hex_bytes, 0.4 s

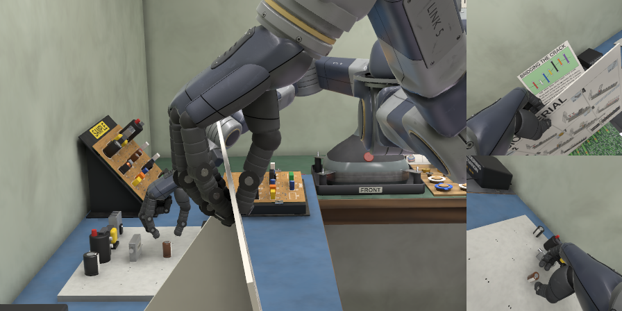R -151 463 1343, -5 100 -1, -98 -5 -20, 30, tips 15 24 124, 24 69 125, 6 69 125, -10 40 66, -22 39 60. L -5 155 520, 6 99 8, 100 -5 -7, 0, tips 15 -39 123, 21 -52 125, 3 -50 124, -12 -49 122, -28 -50 109. Base. Camera 531, -1 22 97, 100 3 0

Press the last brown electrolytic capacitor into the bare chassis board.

8198158397F8800803B17800800800800800800800800800800800800800800800800800800800800800FFF800800800800800800800800800800800800800800800800800800
